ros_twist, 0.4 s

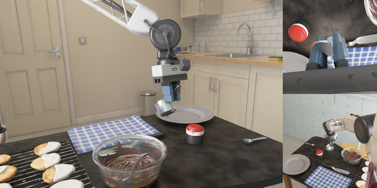R 657 781 193, 17 1 -99, 7 -100 0, 14. Camera 1225 411 374, -88 41 -24, 43 90 -3

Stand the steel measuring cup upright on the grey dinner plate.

twist: {linear: {x: -0.149, y: 0.171, z: -0.050}, angular: {x: -0.05, y: 0.71, z: -0.01}}
gripper: {position: 0.000}
